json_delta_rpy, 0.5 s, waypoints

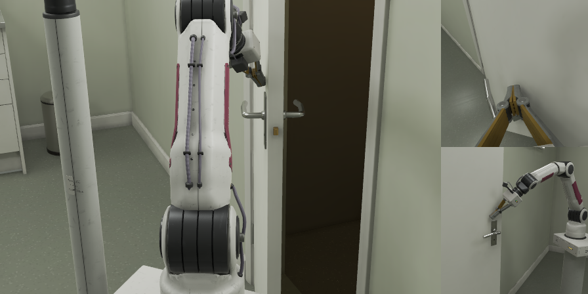R 734 174 1111, 71 -11 -70, 16 -94 30, 0. Camera -839 -443 1612, 84 39 -38, 42 -91 -2

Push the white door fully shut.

{"arm": {"position": {"x": 30.1, "y": -114.5, "z": 0.8}, "rotation": {"roll": -3.2, "pitch": 3.2, "yaw": 8.8}}}
